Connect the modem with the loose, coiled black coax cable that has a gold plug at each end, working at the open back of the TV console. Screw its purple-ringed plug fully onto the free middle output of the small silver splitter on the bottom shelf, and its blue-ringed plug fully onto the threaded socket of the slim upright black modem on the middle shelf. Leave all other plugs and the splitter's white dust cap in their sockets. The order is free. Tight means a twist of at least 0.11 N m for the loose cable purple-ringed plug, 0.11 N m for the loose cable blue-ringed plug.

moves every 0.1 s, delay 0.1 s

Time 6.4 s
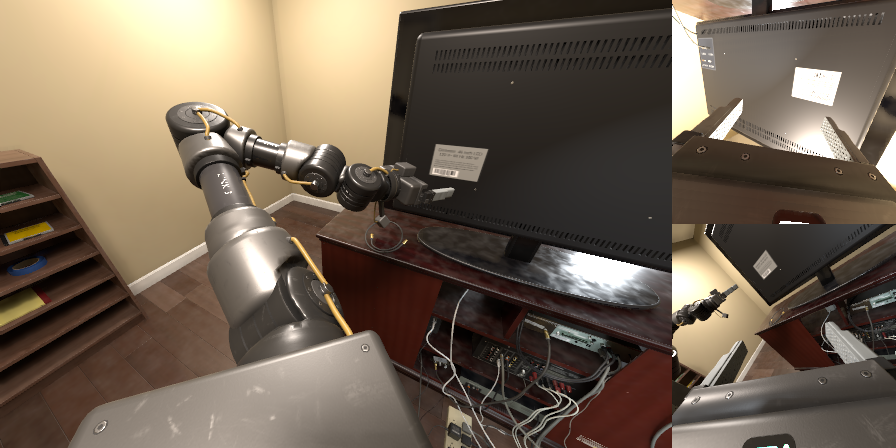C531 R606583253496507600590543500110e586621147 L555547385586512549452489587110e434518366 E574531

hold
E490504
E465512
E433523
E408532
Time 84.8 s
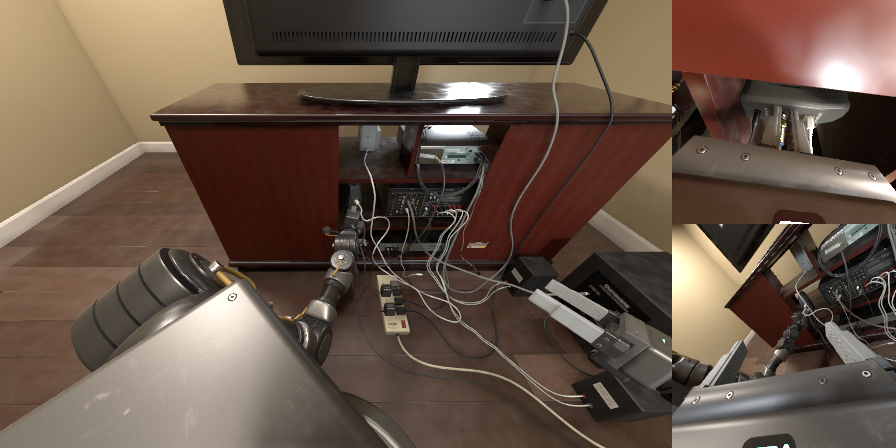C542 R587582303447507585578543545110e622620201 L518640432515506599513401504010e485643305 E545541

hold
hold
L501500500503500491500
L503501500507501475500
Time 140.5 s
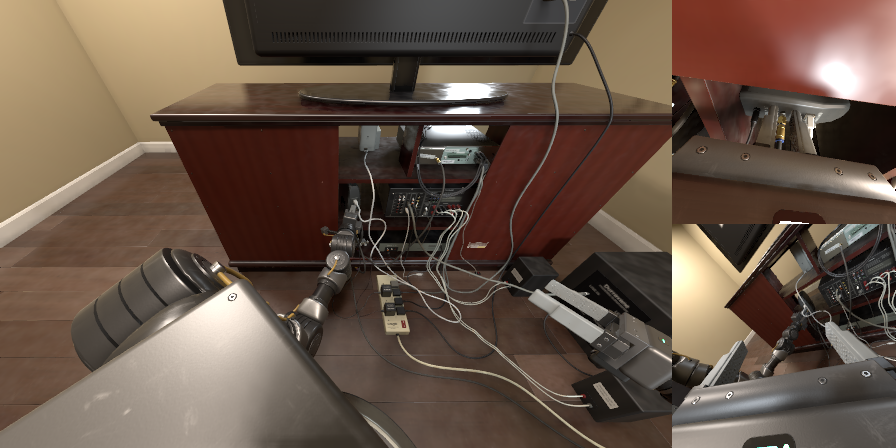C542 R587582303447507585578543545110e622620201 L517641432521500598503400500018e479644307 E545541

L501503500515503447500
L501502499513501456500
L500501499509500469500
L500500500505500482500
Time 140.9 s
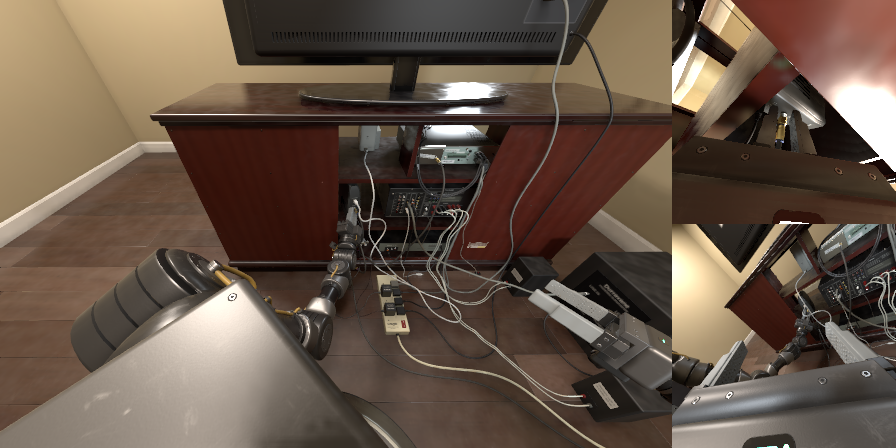C542 R587582303447507585578543545110e622620201 L518642432515469594442421482018e485641308 E545541

L500499500503500492482
L500499500501500497500
L500500500
hold
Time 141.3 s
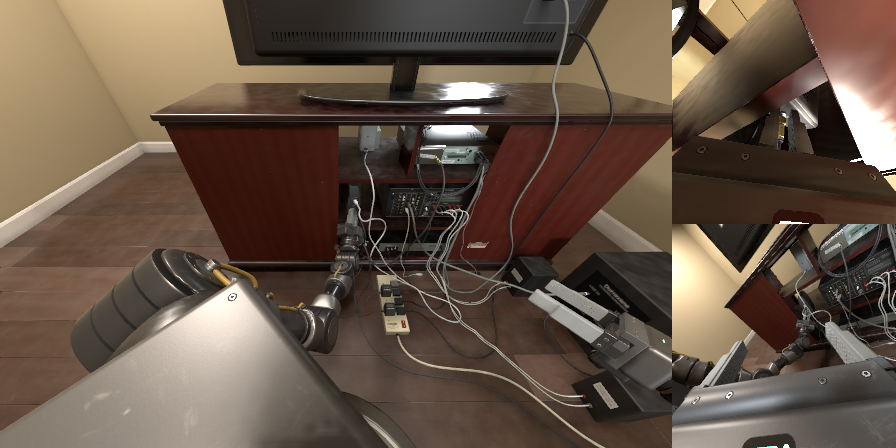C542 R587582303447507585578543545110e622620201 L518642432511464593433428480012e489639311 E545541

hold
hold
L500499500497500511500
L499498501492499530500
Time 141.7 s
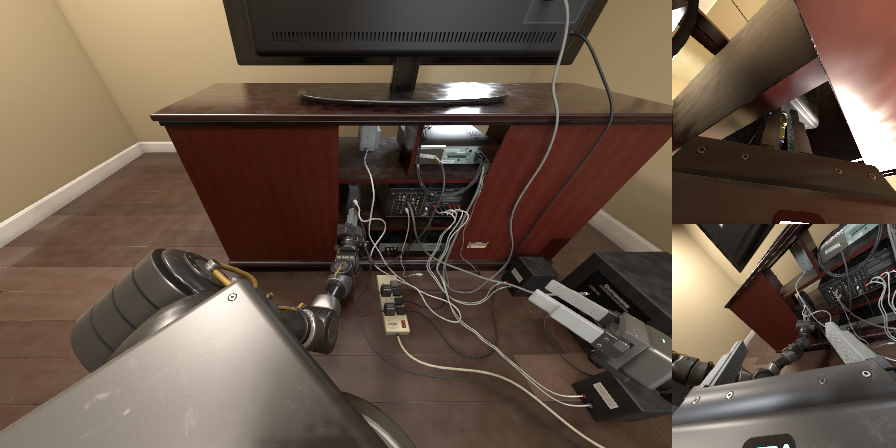C542 R587582303447507585578543545110e622620201 L518642432511464593434428480011e489639310 E545541

L499497500487500547500
L499496499485500554500
L499496499486500552500e471506501
L500497499489500543500
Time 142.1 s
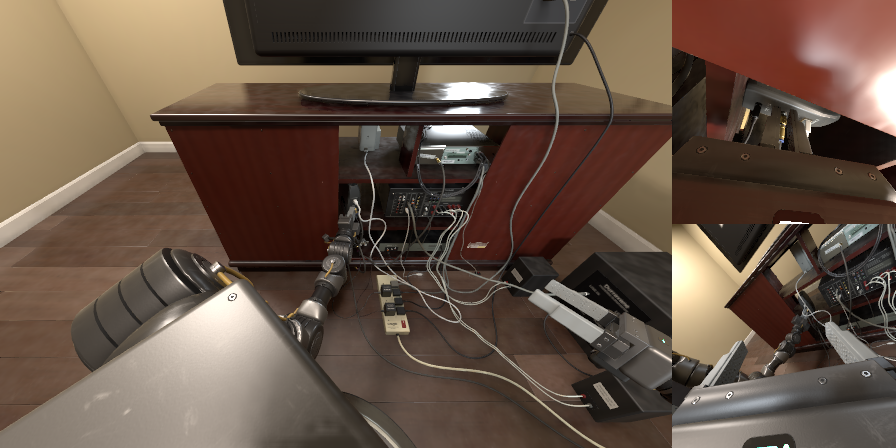C542 R587582303447507585578543545110e622620201 L517641432524494597488401497011e479644306 E545541

L500498500492501530500
L500499500496500518500
L500499500498500509510
L500500500500500503507
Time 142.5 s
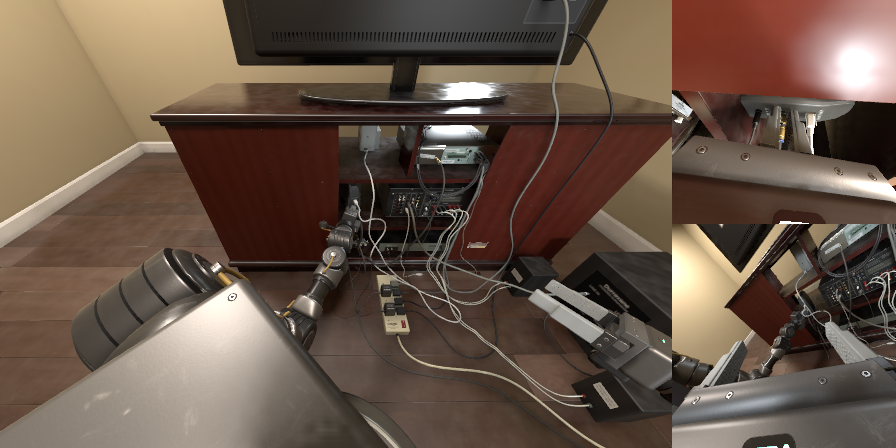C542 R587582303447507585578543545110e622620201 L517640432523513596525403508011e474644309 E545541

hold
hold
L500500500503500489500
L500501501509500470500
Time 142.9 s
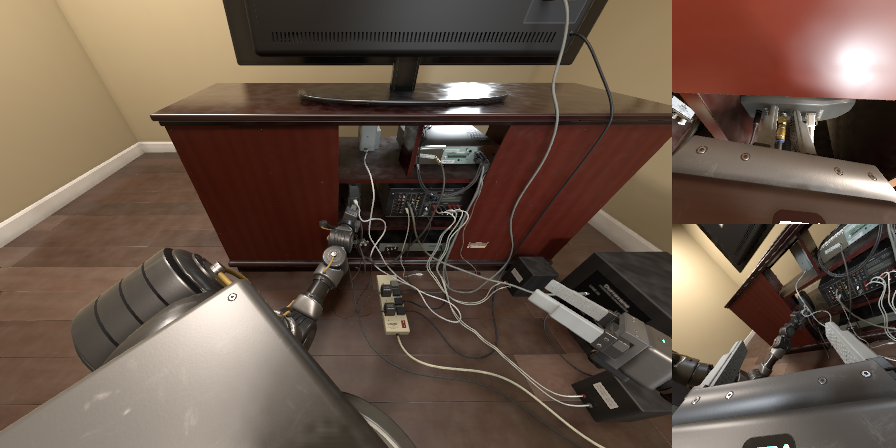C542 R587582303447507585578543545110e622620201 L517640432523513596526404507018e474644309 E545541

L500503500513500453500
L500504500516500445500
L501503499515501447500
L501502499513501456500
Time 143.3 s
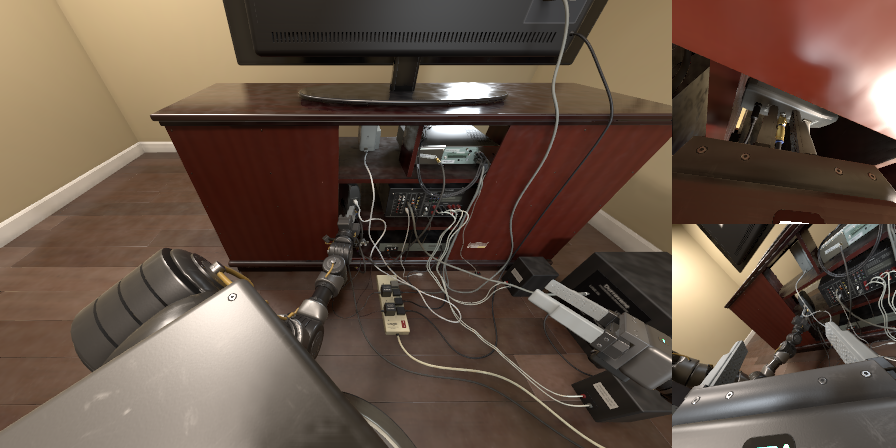C542 R587582303447507585578543545110e622620201 L517642433521482596466406490018e480643306 E545541

L501501499509500469500
L501500500505499482500
L500499500503500492482
hold
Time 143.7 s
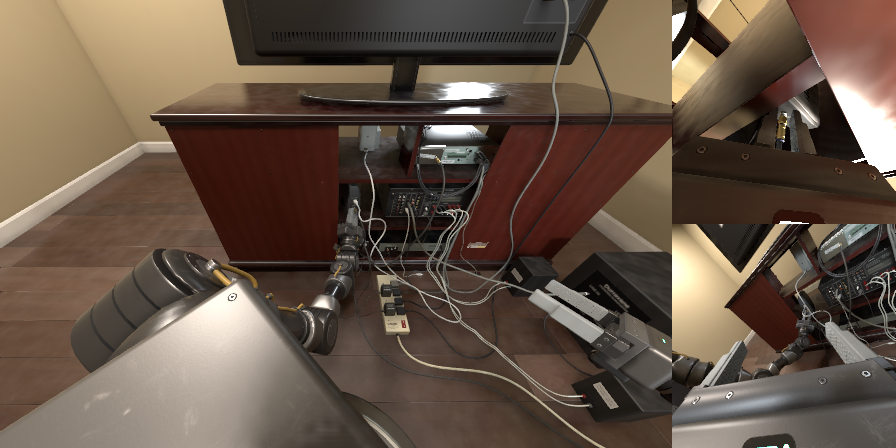C542 R587582303447507585578543545110e622620201 L518642432511465593434427480018e489640310 E545541

hold
L500500500
hold
hold
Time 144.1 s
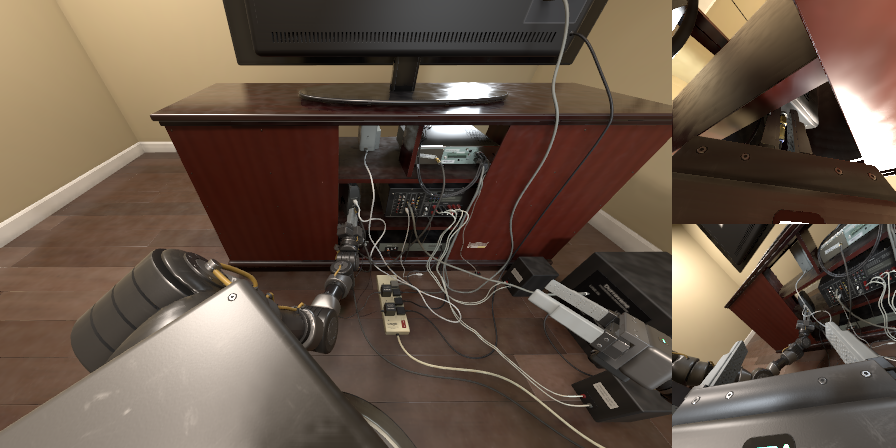C542 R587582303447507585578543545110e622620201 L518642432511464593433428480011e489639311 E545541

L500499500497499511500
L499498500491499530500
L499497500487500546500
L498496500485500554500
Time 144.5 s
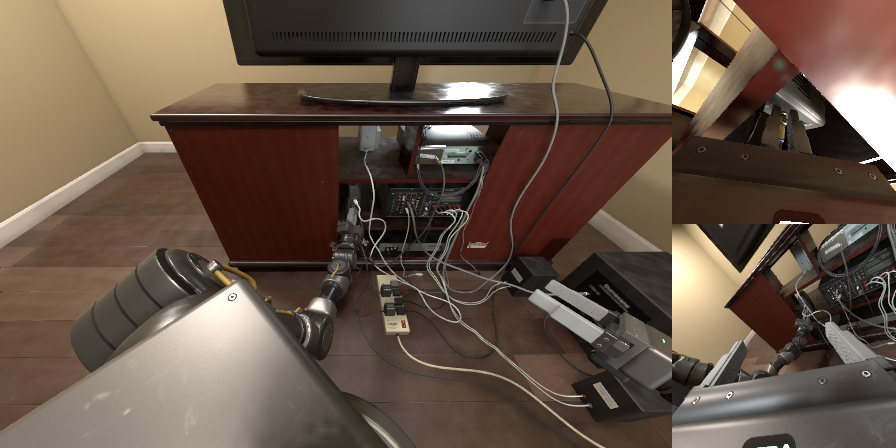C542 R587582303447507585578543545110e622620201 L517642433518475595453413486011e486641308 E545541

L499496499486500551500e471506502
L500497499489500543500e481501508
L500497499492501531500
L500498500496501518500
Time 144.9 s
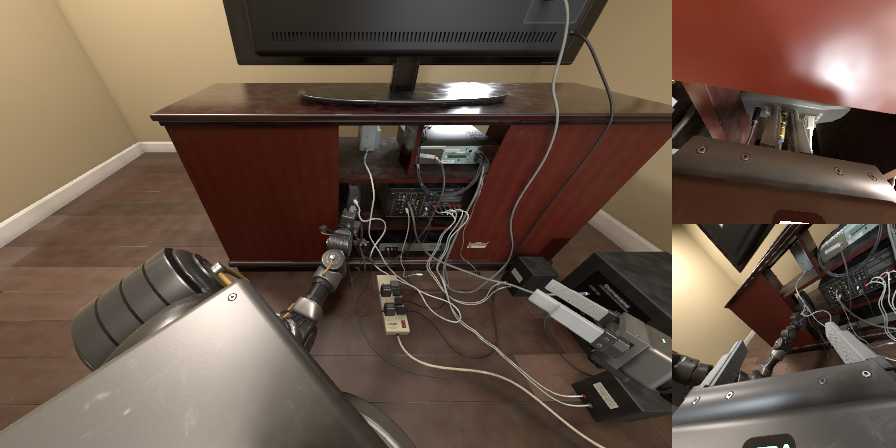C542 R587582303447507585578543545110e622620201 L517641432524508597515401505011e475644307 E545541

L500499501498500508500
hold
hold
L500499500
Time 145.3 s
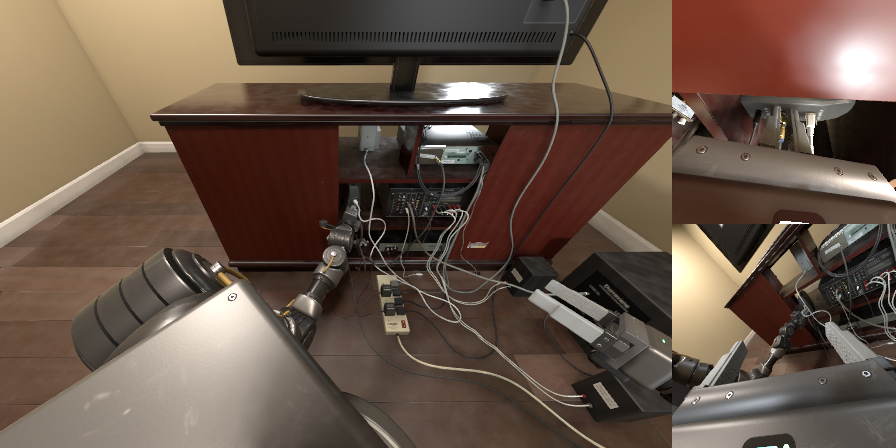C542 R587582303447507585578543545110e622620201 L517640432523514596526404508011e474644309 E545541

hold
L500500500501500500510
L500500500501500500507
hold
hold
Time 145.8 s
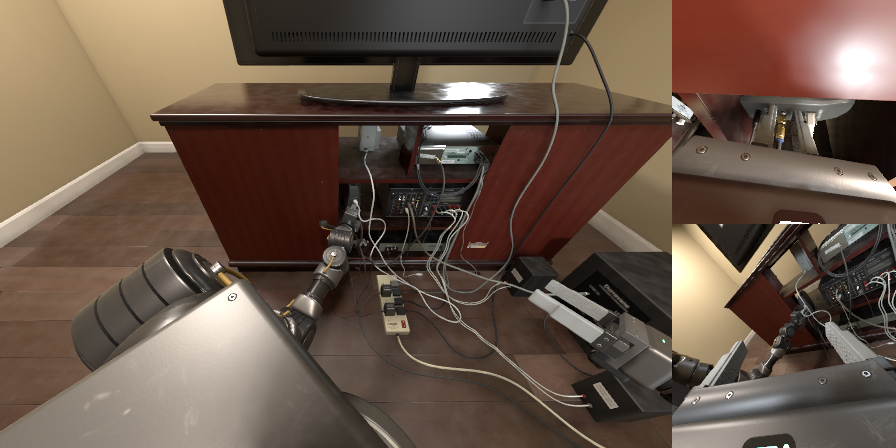C542 R587582303447507585578543545110e622620201 L517640432523513596526404507021e474644309 E545541

L500500500501500497500
L500501500505500480500
L500503500511500461500
L500505500515500448500
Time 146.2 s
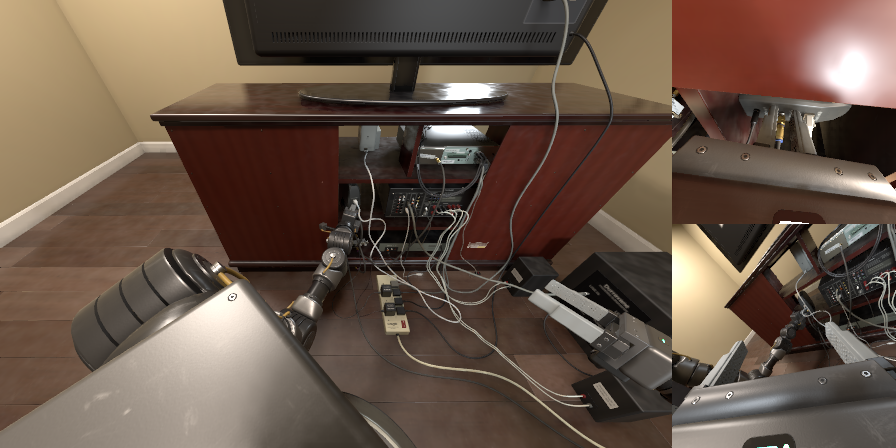C542 R587582303447507585578543545110e622620201 L517641433524505597510401503018e474644308 E545541

L501503500516500446500
L501502499514501452500
L501501499511501461500
L500500499507500476500
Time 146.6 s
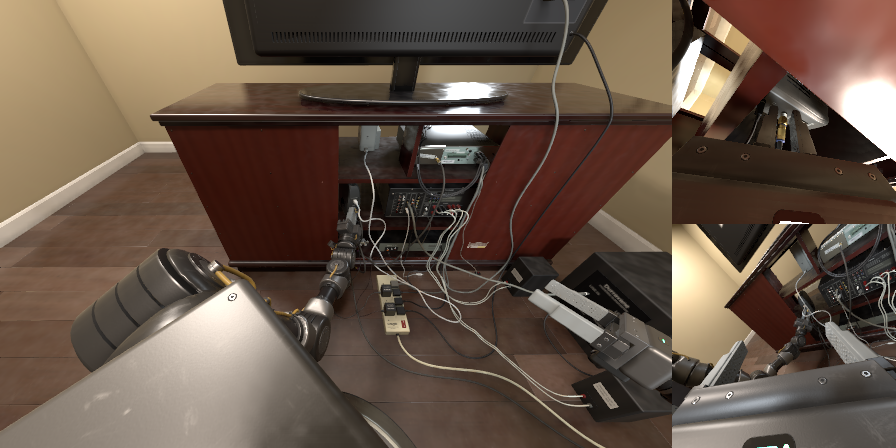C542 R587582303447507585578543545110e622620201 L517642432516471594447417484018e484642308 E545541

L501499500504500487482
L500499500502500495500
hold
hold
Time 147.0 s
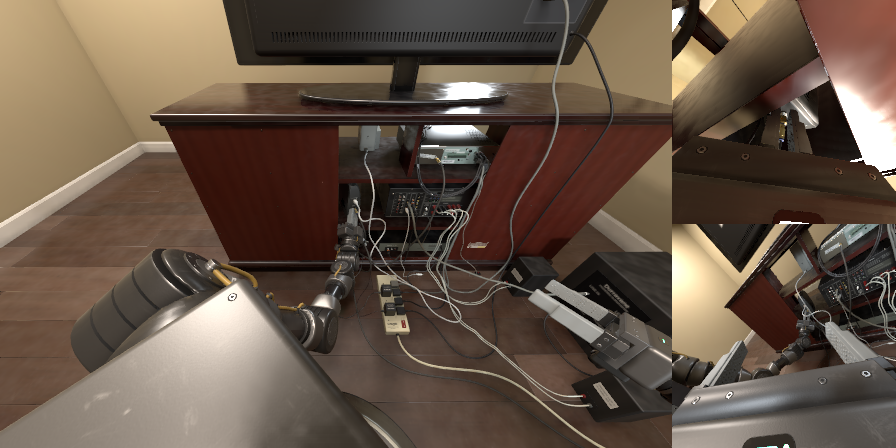C542 R587582303447507585578543545110e622620201 L518642432511464593433429480011e489639311 E545541

L500499500499499504500
L499498501494499520500
L498497500489500539500
L498496500486500552500
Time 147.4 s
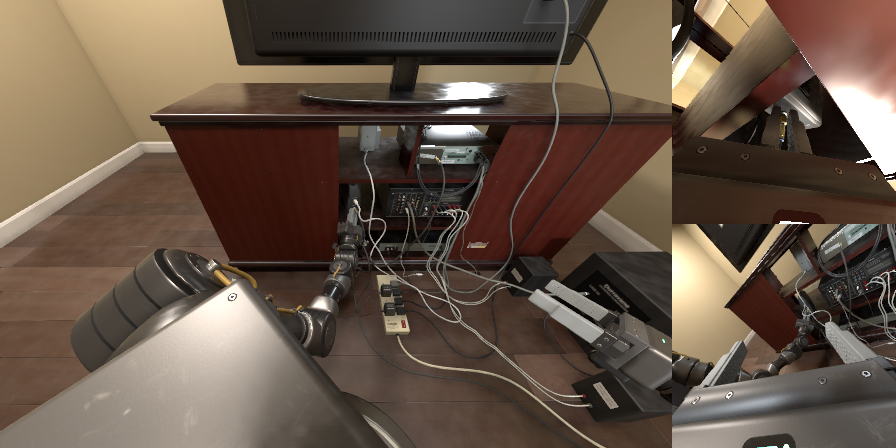C542 R587582303447507585578543545110e622620201 L518642433515471595446418484011e487640309 E545541

L499496499486500554500
L500497499487500548500e477503505
L500498499489500538500
L500500499493500524500
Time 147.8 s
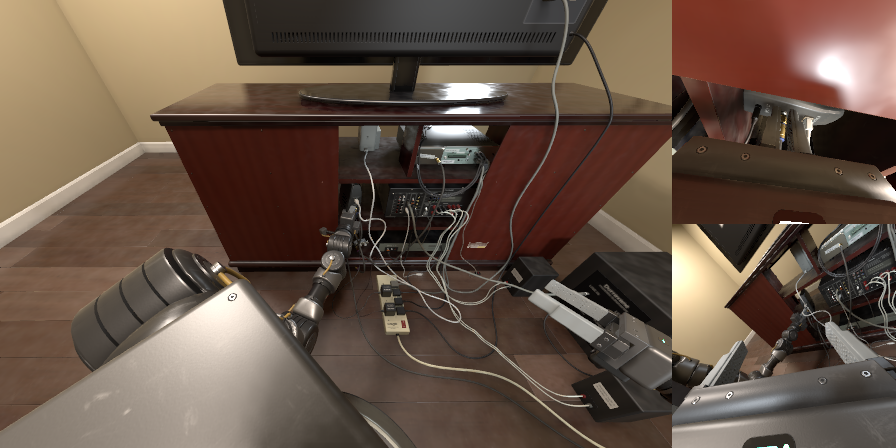C542 R587582303447507585578543545110e622620201 L517640432524505597509400503010e476644307 E545541

L500501500496500513510
L500502500498500505508
hold
hold
